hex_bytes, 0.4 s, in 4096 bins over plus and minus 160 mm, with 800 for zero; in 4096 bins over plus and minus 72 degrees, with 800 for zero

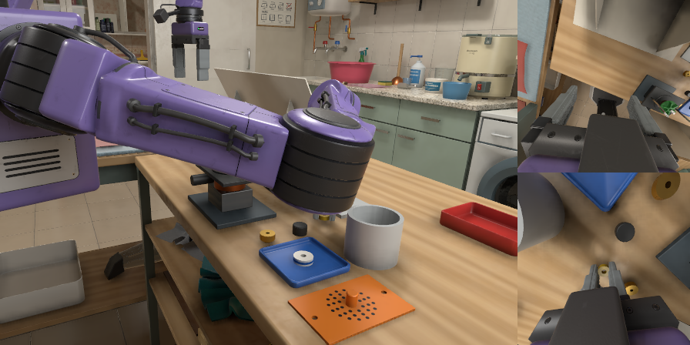R 137 306 699, 0 100 0, -98 0 20, 20. L -170 70 1006, 0 100 0, 68 0 -74, 94. Base. Camera 328, 1 31 95, 100 -2 0

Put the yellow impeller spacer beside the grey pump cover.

7F3801829800800800FFF8007F9801800800800000800800800
